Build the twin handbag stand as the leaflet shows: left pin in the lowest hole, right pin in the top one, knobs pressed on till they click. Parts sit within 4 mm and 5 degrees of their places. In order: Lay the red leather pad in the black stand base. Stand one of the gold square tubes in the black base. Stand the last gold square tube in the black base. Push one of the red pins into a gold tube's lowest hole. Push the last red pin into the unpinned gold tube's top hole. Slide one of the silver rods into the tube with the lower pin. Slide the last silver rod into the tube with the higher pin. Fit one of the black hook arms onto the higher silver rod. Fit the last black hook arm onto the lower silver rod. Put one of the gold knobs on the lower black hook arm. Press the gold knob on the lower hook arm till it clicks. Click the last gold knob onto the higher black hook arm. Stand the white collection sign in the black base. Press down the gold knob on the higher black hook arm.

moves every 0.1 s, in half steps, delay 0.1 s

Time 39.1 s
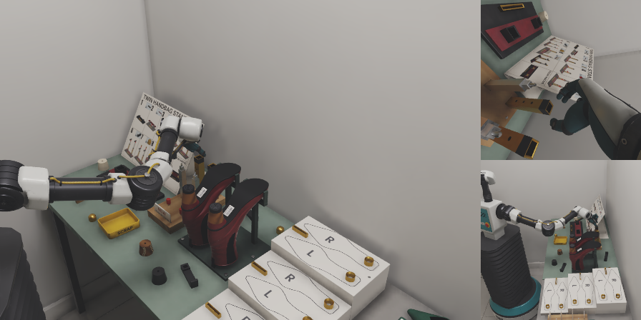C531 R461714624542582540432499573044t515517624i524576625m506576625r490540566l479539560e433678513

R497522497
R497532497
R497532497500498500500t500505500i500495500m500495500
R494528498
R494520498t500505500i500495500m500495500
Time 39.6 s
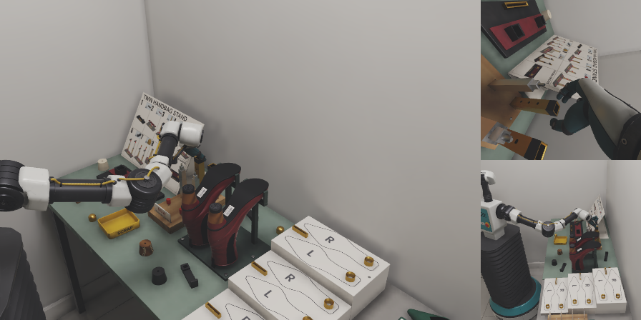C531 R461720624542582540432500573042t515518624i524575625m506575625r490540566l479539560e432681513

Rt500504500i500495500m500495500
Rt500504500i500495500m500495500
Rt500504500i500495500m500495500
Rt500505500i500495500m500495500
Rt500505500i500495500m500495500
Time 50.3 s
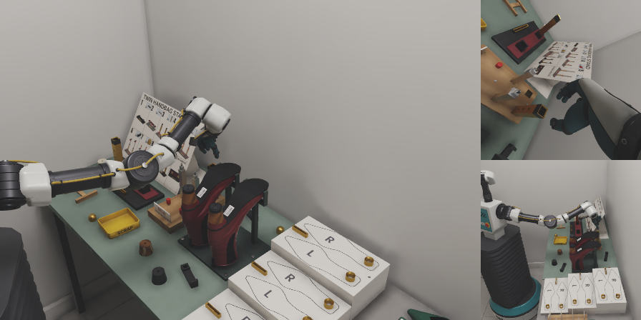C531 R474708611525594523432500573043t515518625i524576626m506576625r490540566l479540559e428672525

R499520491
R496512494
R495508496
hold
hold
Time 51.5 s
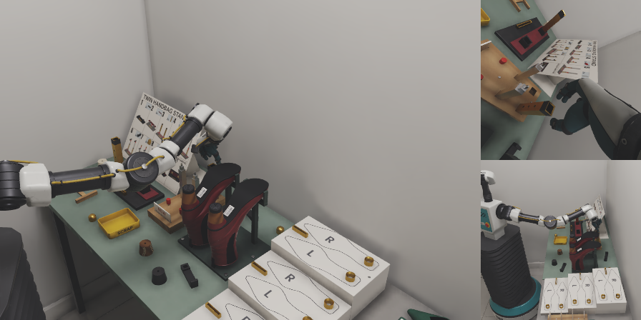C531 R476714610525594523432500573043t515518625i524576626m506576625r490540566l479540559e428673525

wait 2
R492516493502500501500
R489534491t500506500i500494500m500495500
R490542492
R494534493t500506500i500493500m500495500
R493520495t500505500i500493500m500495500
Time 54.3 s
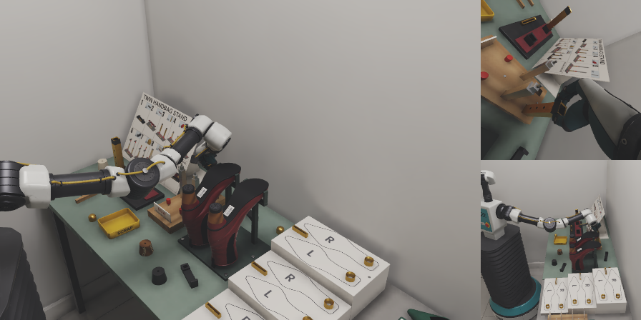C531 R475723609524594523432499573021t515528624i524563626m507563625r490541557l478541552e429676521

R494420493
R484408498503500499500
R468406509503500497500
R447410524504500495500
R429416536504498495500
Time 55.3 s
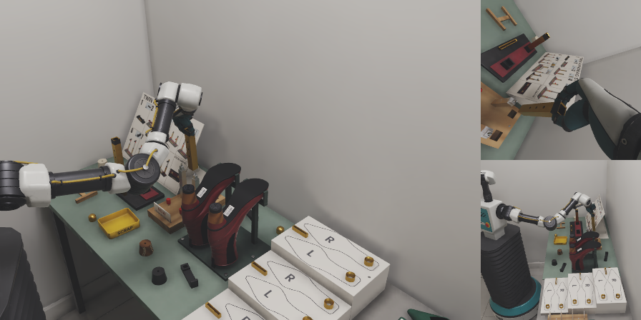C531 R452690620528592527431499573021t515528624i524563626m507563625r490542556l478542551e429674523

R378502517
R380520507498500504500
R381532501497500503500
R389538496495500502500
R402544492497498503500
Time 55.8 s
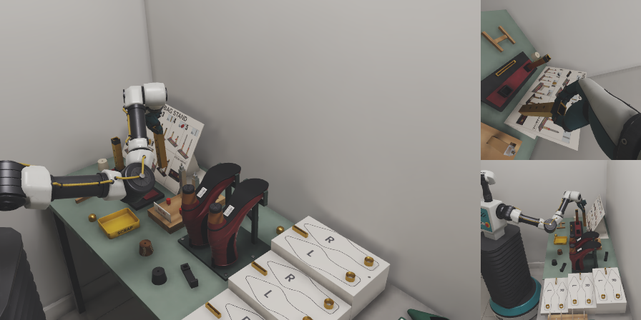C531 R423693624526593526431499573021t515528624i524563626m507563625r490542556l478542551e423684525

R419548491497498503500
R447550491
R472542495
R488528497
R494518498499500502500
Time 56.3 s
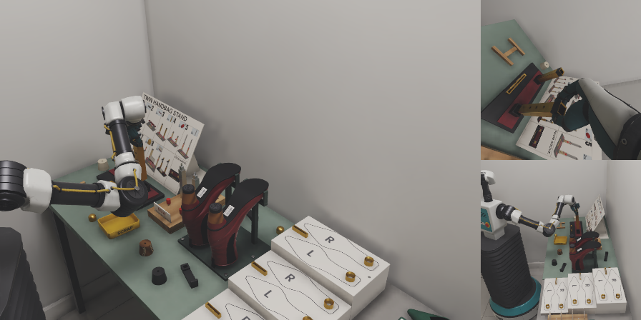C531 R406704623525594524431500572021t515528624i524563626m507563625r490542556l478542551e418695525

R497510497
R499504497
hold
hold
hold
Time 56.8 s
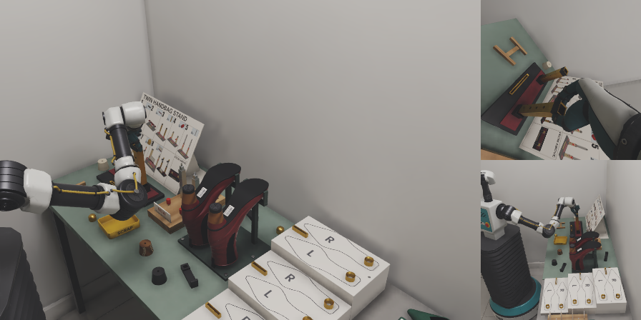C531 R406709623524594524431499572021t515528624i524563626m507563625r490542556l478542551e417697524

hold
hold
hold
hold
hold
hold
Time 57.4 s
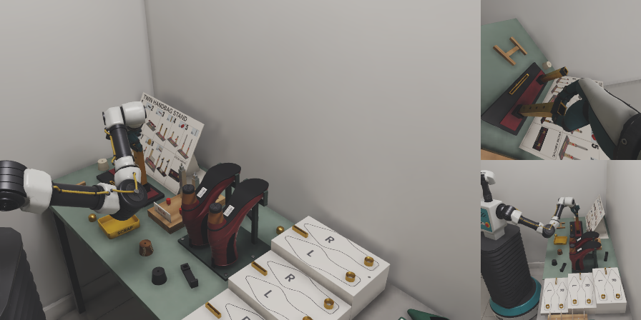C531 R406709623524594524431499572021t515528624i524563626m507563625r490542556l478542551e417697524

R501494498
R500494500
hold
R497494497501500498500
hold
R499494497
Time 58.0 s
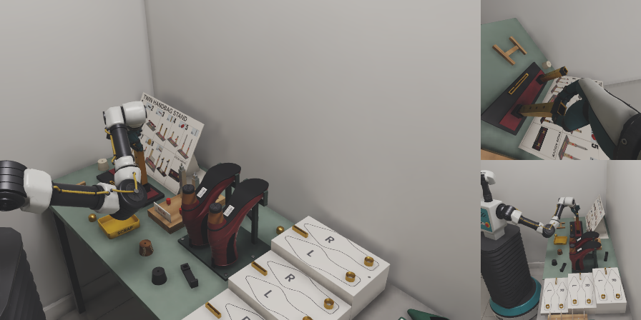C531 R406709623524594524431499572021t515528624i524563626m507563625r490542556l478542551e417697524

R499496497500502500500
R500500500499502502500i497484494m499490496r500501500
R500506500497502501500
R500512500
R499520497500502500500
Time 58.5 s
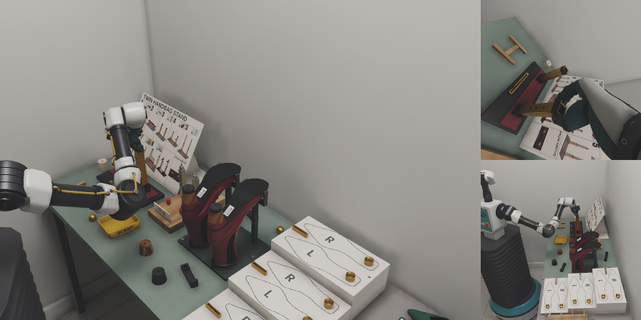C531 R406710623524594523432500573021t515528624i524563626m506563625r490543556l478542551e417697524

R498528495
R498530495
R497528497
R499522497
R499510497
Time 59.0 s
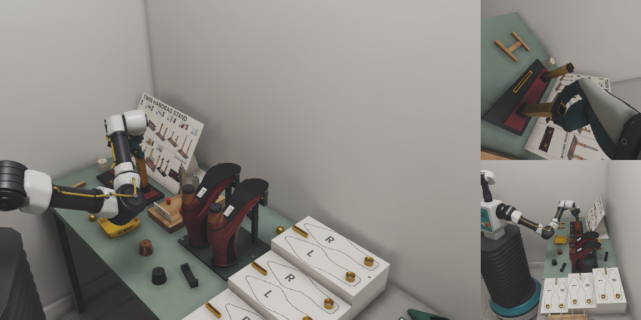C531 R406718623524594522433500574021t515528624i524563626m506563625r490543556l478542551e416700522

hold
hold
R497496497t501516496i499490497m500494498
Rt500503500i500498500m500499500
R498498499t500498500i500502500m500502500
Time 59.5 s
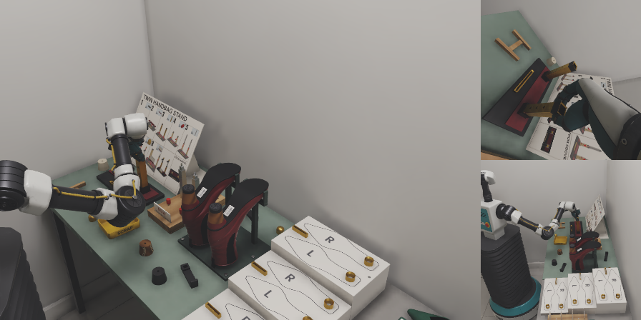C531 R406720623524594522433500574021t515527625i524563626m507564625r490543556l478542551e416701521

R498498499t500497500i499504500m500504500
Rt501493499i500510499m500508499r500499501l500499501
Rt500492499i500510499m500509500r500500503
Rt500496500i500507500m500506500r500499504l500499504
Ri500502500m500502500r500497504
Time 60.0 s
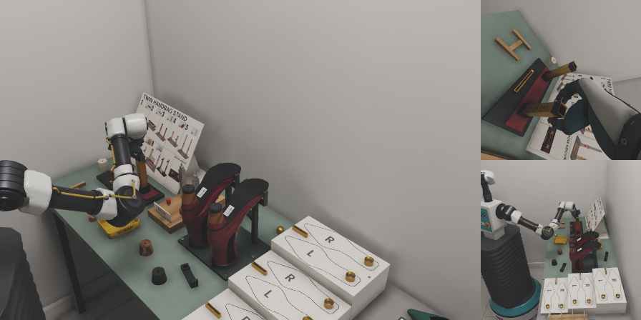C531 R406720624524594522433500574039t515519624i524573625m507573625r490543558l478541552e415701522

Rt500501500r500498506l501499506
Rt500501500i500499500r500500504
Rr500501503l501499504
Rr500500502
hold
hold
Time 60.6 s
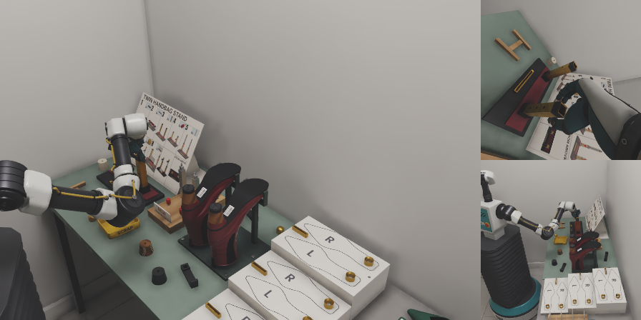C531 R406720623524594522433500574039t515520624i524574626m507574625r490541565l479539559e415701522

R499474497
R500452496t500505500i500496500m500496500
R502432494500504500500t500506499i500496499m500498499
R506432490500510500500t500504500i500496500m500497500
R516450483499520497500t500507498i500496499m500497499l500500499
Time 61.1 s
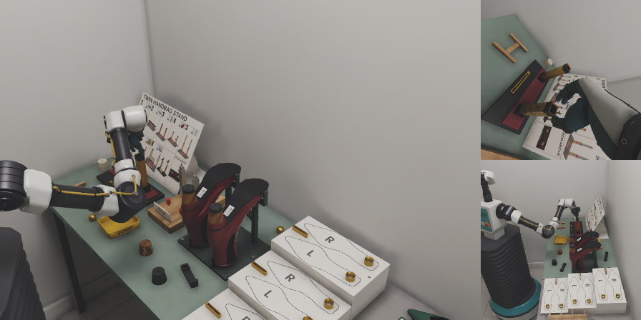C531 R407713623524594522433500574033t515523624i524571625m507571625r490540566l479539559e417698523

R526474474499530497500t500500501i500499500m500498501l501500500
R534492469499538497500t500507499i500496500m500497500r500500499l500500499
R540500467499540497500t500497501i500501501m500501501r500500501l500500501
R542510465499542497500i500502500m500501500
R542518467499542497500r500500501
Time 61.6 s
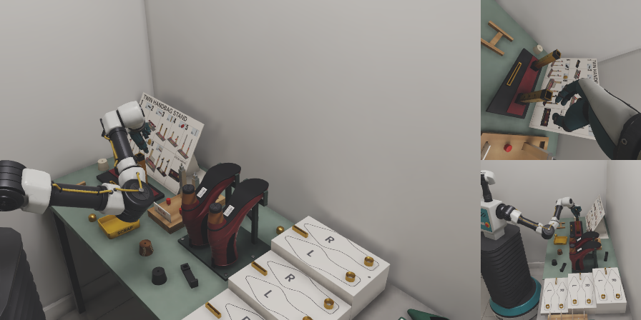C531 R414707617530594514454501589024t515529624i524567625m506568625r490540565l479539559e424693518

R539530468499542497500i500501500
R534538469501542498500
R533548468501542498500
R532554465501542498500
R530560463501542498500
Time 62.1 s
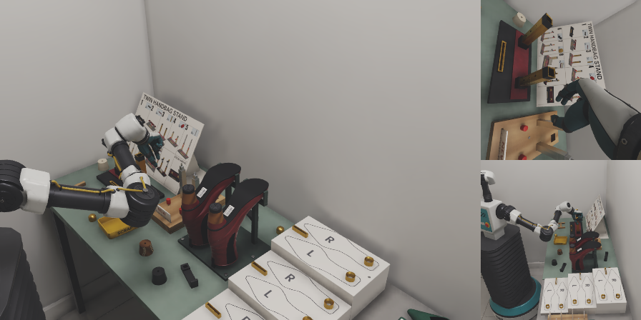C531 R424716610535594502488502599030t515525624i524569625m507570625r490540566l478539560e430690509

R530564463503540499500
R532566464503538499500
R531564467502536501500
R521558476502526501500
R511552485502516501500
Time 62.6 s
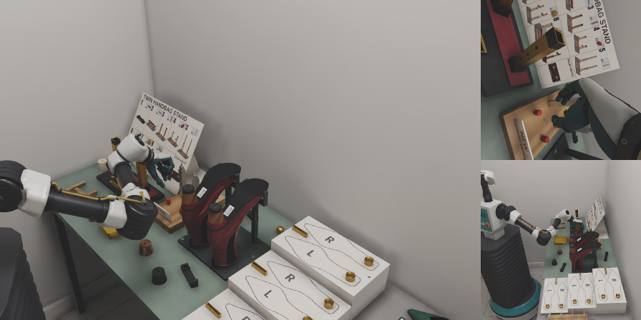C531 R432732601534594492522500598030t515525624i524569625m507570625r490540566l478539560e429696502

R505540493
R502526496
R498514499
R498508499
R498502499
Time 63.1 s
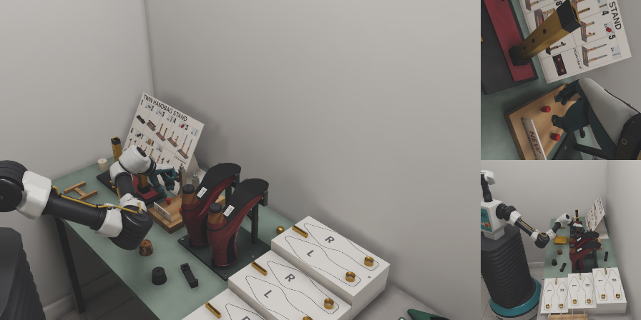C531 R434742599533594490529500596030t515525624i524569625m507570625r490540566l478539560e425703501

hold
hold
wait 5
R498508499
R498520499
R498532499
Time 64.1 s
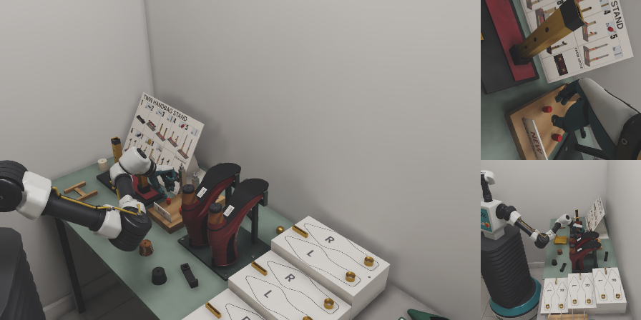C531 R434744599533594490528500596030t515525624i524569625m507570625r490540566l478539560e424704501

R498530499t500505500i500495500m500496500
R498526499
R498518499t500505500i500494500m500496500
R498510499t500505500i500494500m500496500
Rt500504500i500494500m500496500
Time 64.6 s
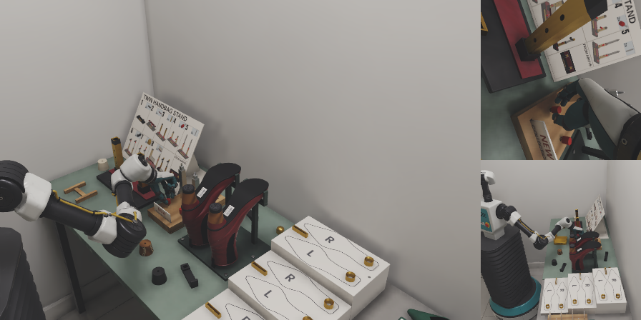C531 R434751599533594490528500596020t515530624i524563626m506565625r490540566l478539560e419710500

Rt500504500i500494500m500496500
Rt500505500i500494500m500496500
Rt499500500i500499500m500496501
Rt500500499m500495500
Rt501505498i499496498m500499499
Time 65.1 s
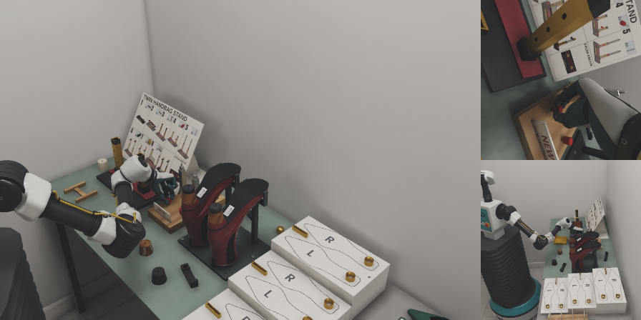C531 R434751599533594490528500596011t515532625i524558626m507559626r490540566l478539560e419710500

Rt501512497i499493498m500498498r500500498l501500498
Rt501515496i499492498m499497498r500500497
Rr500500497l501500497
Rm500495498r500500497l501500497
R499484497i498492497m500494497r500500497
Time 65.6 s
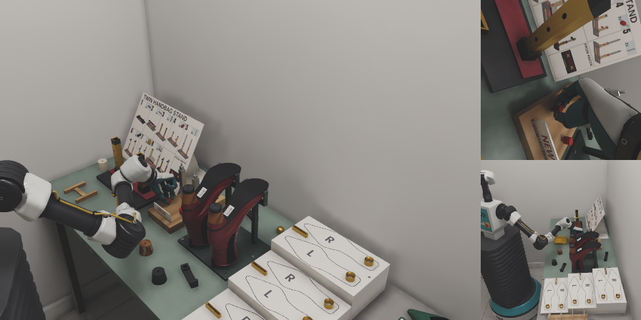C531 R434751599533594490528500596008t514535624i525556626m506560625r490540564l479539558e419710500

R499464497r500500497l500500498
R498440499t502513496r500500497l500500498
R496424498499498497500l500500498
R490426498492490493500r500501497l500501498
R480444496486482486500
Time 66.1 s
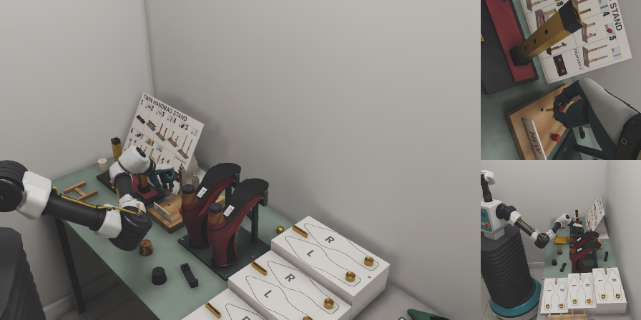C531 R434740599534593490527500596008t514535624i524555626m506559625r490540559l479539554e424704501

R471468497482474482500
R469486496480470481500t503514496r500501498l500501499
R468494498478470480500
R469496496478470480500
R467500495478470480500i498492497r499502499l500501499
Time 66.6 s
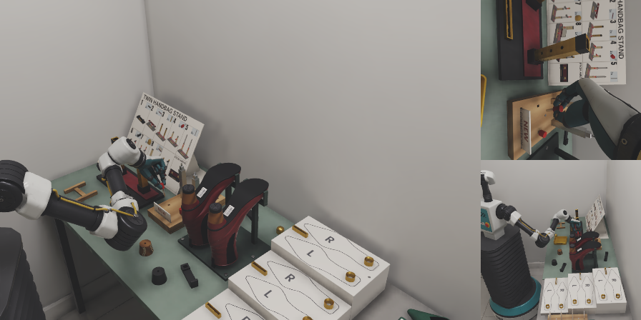C531 R429735599549586486508511599007t515535624i525556626m506559625r490542556l478541552e419708505

R467498495479468478500
R465500496479470478500
R467500497479470478500
R467502497478470480500
R467502495478470480500
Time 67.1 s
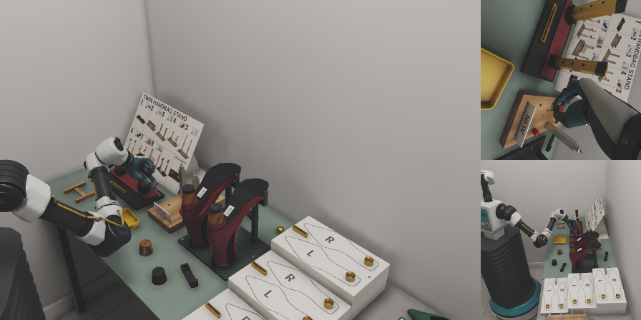C531 R421735598569572487485531594007t515535624i525555626m506559625r490543556l478542551e406718509

R465502496478470480500
R465504496478470480500
R463504500476470479500
R463504500477470478500
R462506504477470478500
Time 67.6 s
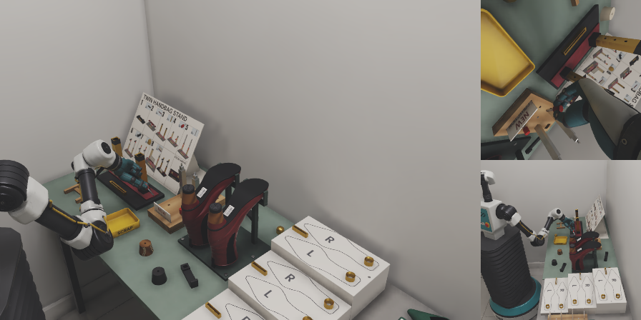C531 R413736598582557494470552580007t515535624i525555626m506559625r490543556l478542551e392725512

R462506508478470480500
R462506513478470480500
R461506516478470480500
R459504520476470479500
R458504524476472479500
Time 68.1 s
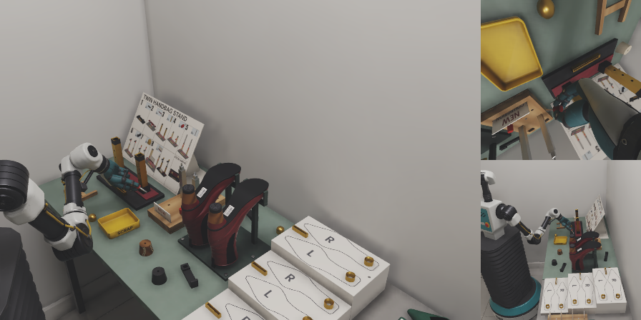C531 R404738601591541507463572559007t515535624i525555626m506559625r490543556l478542551e376729515

R457504526478472480500
R458504524478472480500
R458502524478470480500
R459502526476470479500t503513496i497491497
R459504526476472479500
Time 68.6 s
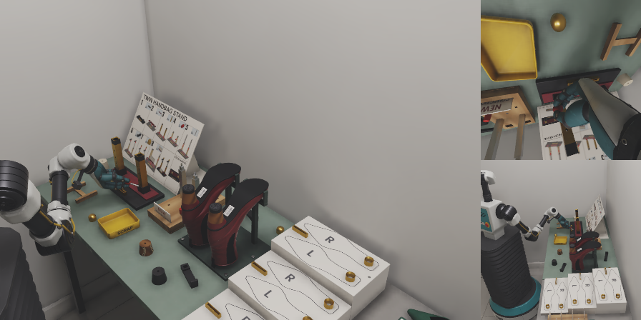C531 R394739608593528523465587534007t515535624i525555626m506559625r490543556l478542551e362728519

R458502528477472478500
R456502527479472478500
R456502527478470480500t503514495
R458504528476470479500i498490496
R458502528476472479500t503515495m500494497
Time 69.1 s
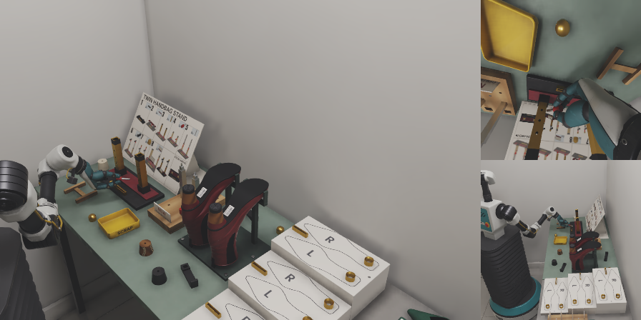C531 R385740616590518539476596511007t515535624i524556626m506559625r490543556l478542551e351726523

R456502527476472479500
R456500527478472480500t503516495i497490496m500493497
R456502527478472480500
R458502528476472479500
R458502528476472479500
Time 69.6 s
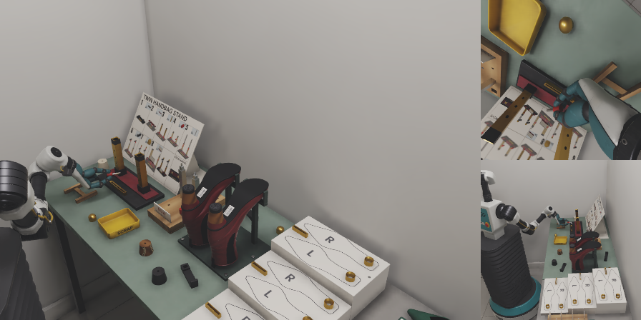C531 R373741624580512559496599486007t515535624i524555626m506559625r490543556l478542551e343722527

R460502529477472478500
R460504529479470478500
R464506529478470480500
R469508528478472480500
R475510529479476483500
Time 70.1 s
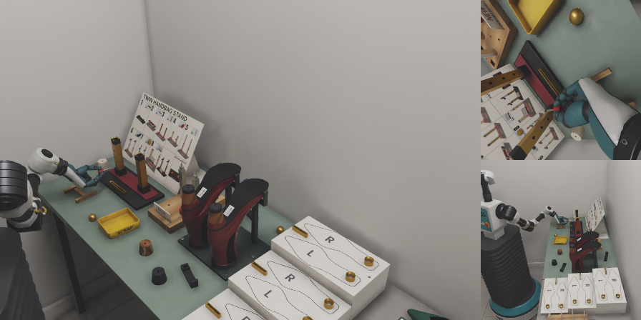C531 R363743633566512575519593469007t515535624i524555626m506559625r490543556l478542551e338717531

R488510530483480484500
R505508530487484488500
R516504528493490495500
R519500521
R516496513
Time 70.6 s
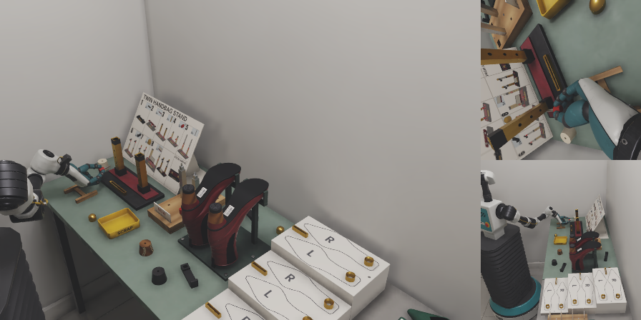C531 R362746641556514581533586462007t515535624i524555626m506559625r490543556l478542551e338712537

R510498506500500500500
R505496504
hold
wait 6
R501494498500502500500
R503492499500504500500
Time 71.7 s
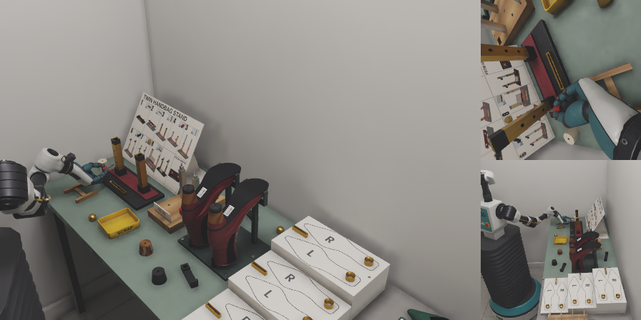C531 R365746643556515581533586462007t515535624i524555626m506559625r490543556l478542551e339710539

R504490500500506500500
R505492498500506500500
hold
hold
hold
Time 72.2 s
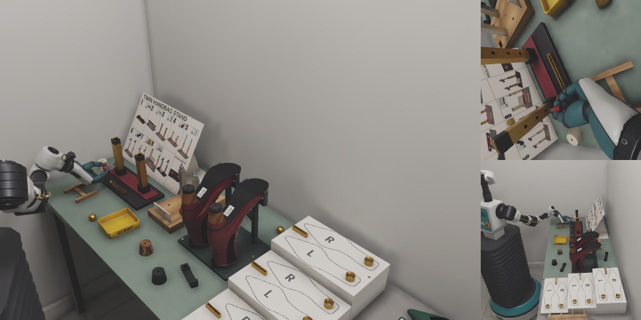C531 R366745643559515579531586461007t515535624i524555626m506559625r490543556l478542551e339708541

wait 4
R505496504t504516495i498489496m500494498
R510494508501500503500
R516494513
R516496513
R518496514
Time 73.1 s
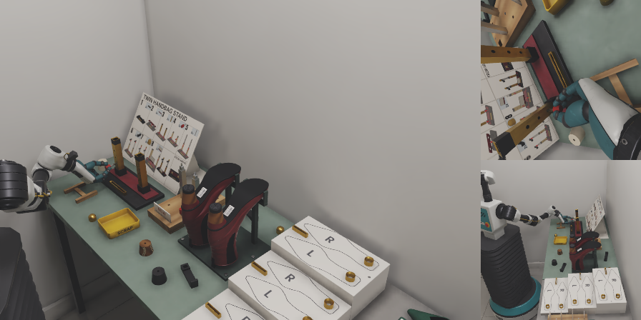C531 R368745644559515579530587461007t515535625i525555626m507559625r490543556l478542551e340707542

R516496513
R518494514
R515496511
R510494506
hold
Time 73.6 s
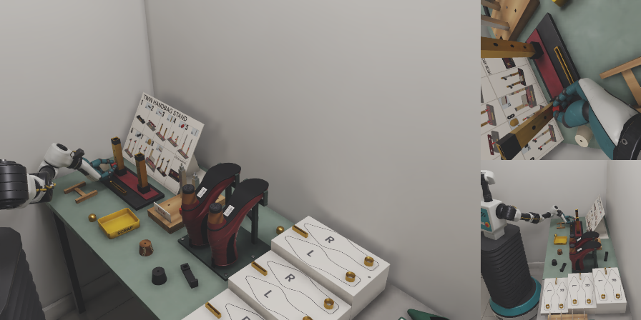C531 R372745648559515579530587461007t515535625i525555626m507559625r490543556l478542551e342702547

hold
hold
Rt503512496i497492496m499495498
Rt501504499i499497499m500498499
R501496498t500499500i500501500m500501500
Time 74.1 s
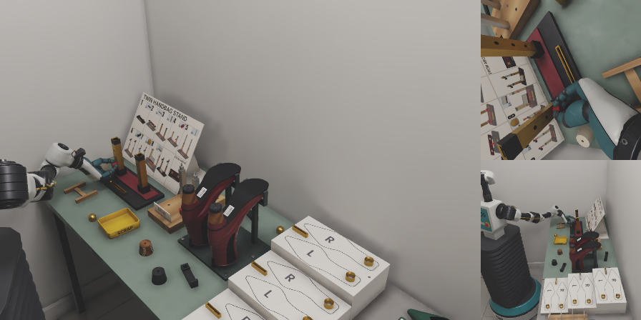C531 R373745649559515579530587461007t515535625i525555626m506559625r490543556l478542551e342701547

Rt500497500i500503500m501503500
Rt500495500i500505500m500505500
Rt500490499i500514499m500511500r500498504l501498504
Rt500493500i500511500m500507500r500499503l500499503
Rt500497500i499506500m500503500r500498507l501498506
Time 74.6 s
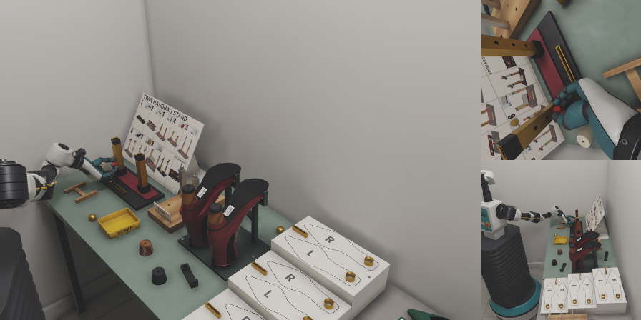C531 R373745649559515579530587461020t515529625i525562626m507565625r490543557l478541552e342701547

Rr500499504l500500503
Rr500500504l500500503
Rr500500502l500500502
Rr500500502l501499503
Rr500500502l501500501
Rr500500502l501500501
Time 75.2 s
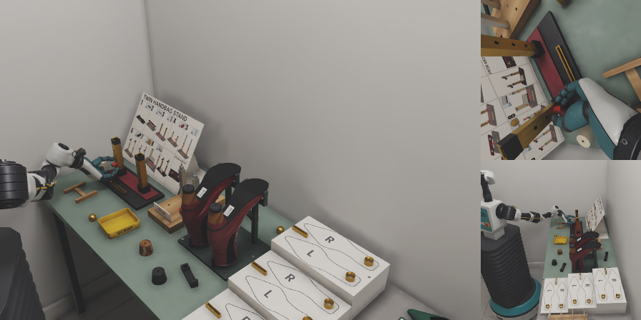C531 R373745649559515579530587461028t515526625i524568626m507568625r490541564l478540558e342701547

Rr500499501
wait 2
R483494484
R465494468t500499500i500501500m500501500
R453494452503504503500
R455490447508512506500
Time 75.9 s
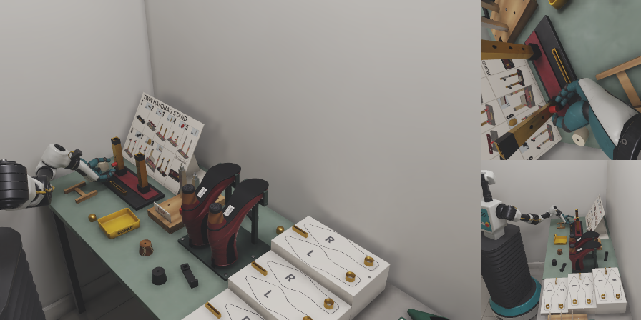C531 R369745645559515579530587461029t515525625i524569626m507569625r490540566l479539560e341705545

R471486454513520510500
R490486466518526514500
R506488474521528517500
R510492476522530520500
R514492477522530520500
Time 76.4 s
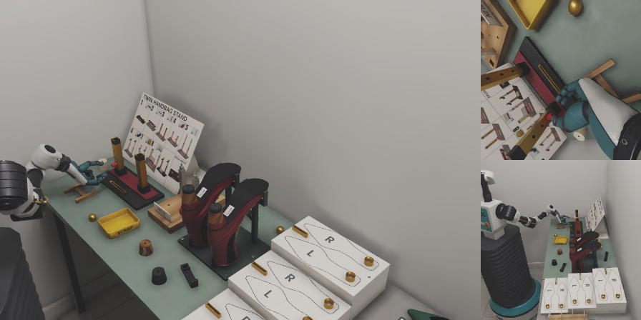C531 R365743637570513570515593467030t515525625i524569626m507569625r490540566l479539560e338711537

R514492477522530520500
R515494480523530518500
R515494480521530517500
R515494480521530517500
R517494481522530520500
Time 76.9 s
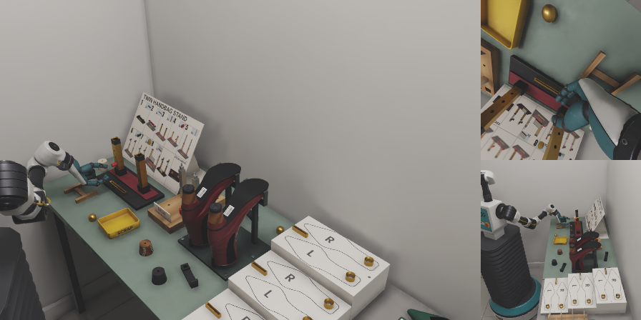C531 R370742631584515551491599486030t515525625i524569626m507569625r490540566l479539560e340713536

R517494481523530518500
R517494481523530518500
R515496480521530517500
R517494481520530519500
R517494481520530519500
